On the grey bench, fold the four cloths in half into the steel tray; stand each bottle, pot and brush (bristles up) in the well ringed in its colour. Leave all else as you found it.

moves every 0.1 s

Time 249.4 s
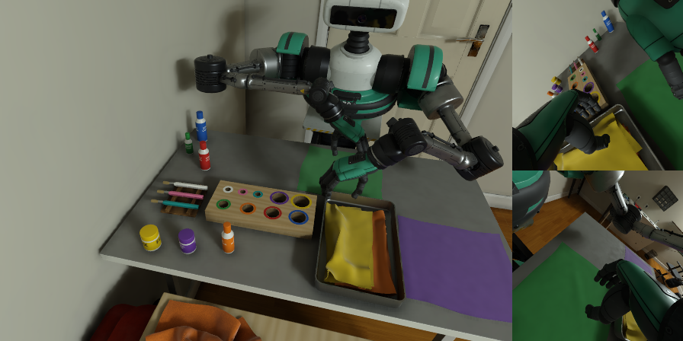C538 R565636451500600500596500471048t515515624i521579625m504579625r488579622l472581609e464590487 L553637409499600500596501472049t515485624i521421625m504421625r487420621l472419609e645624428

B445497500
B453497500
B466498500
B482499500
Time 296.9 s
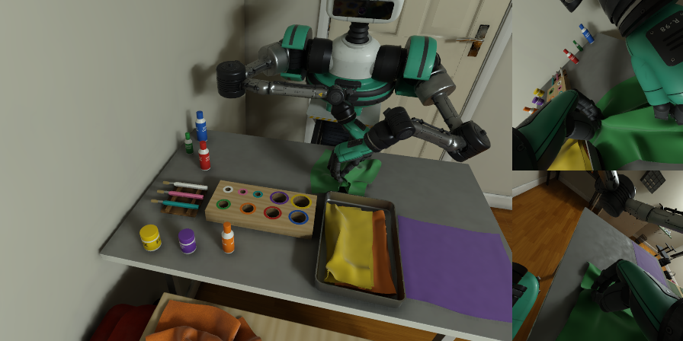C538 R580649464500600500587500451000t516543623i521556625m504552624r488550622l472552609e477600497 L559644433500600500594500466000t512452621i520445626m504443626r487451621l472449610e652628451

R499487502 L500493501500503500500
R499486502 L500493500500503500500
R499486502500499500500 L500493500500503500500
R500486502 L500493500500503500500
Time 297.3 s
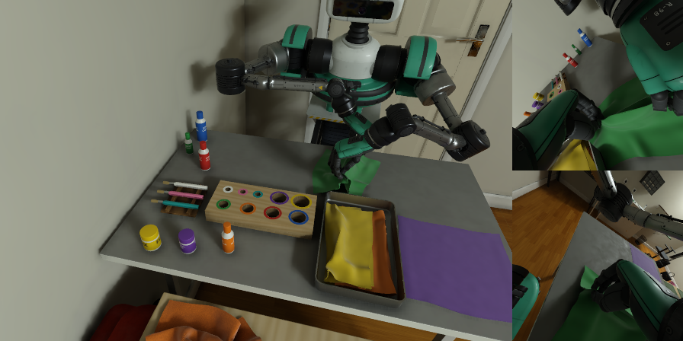C538 R579644465500600500588500452000t516543623i521556625m504552624r488550622l472552609e476597498 L559641433500600500593500462000t512452621i520445626m504443626r487451621l472449610e651627450

R500487503500499500500 L500493501500503500500
R500487503500498500500 L500493500500503500500
R499488503 L500494500500503500500
R499490502 L500495500
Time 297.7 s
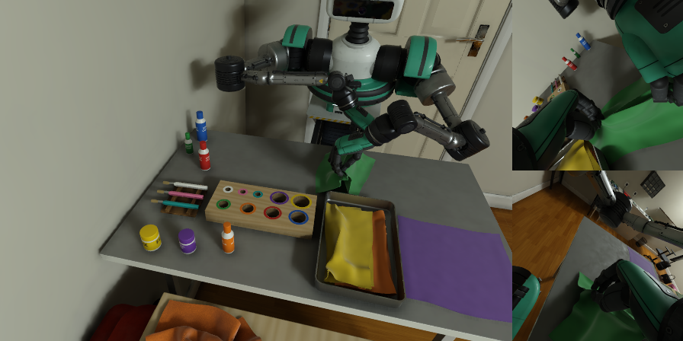C538 R579639466500600500589500454000t516543623i521556625m504552624r488550622l472552609e476595498 L559638433500600500591500458000t512452621i520445626m504443626r487451621l472449610e650625449

R500493502 L500497501500502500500
R501495501500499500500 L500497500
hold
R500499501
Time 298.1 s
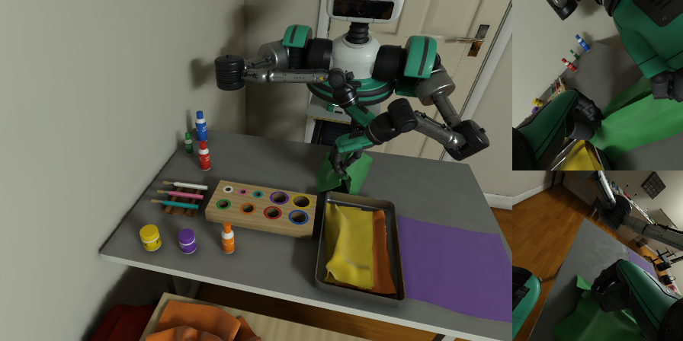C538 R579637467500600500589500454000t516543623i521556625m504552624r488550622l472552609e476594498 L559638433500600500590500457000t512452621i520445626m504443626r487451621l472449610e649625448

hold
L500500501
hold
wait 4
R499496500 L500496499
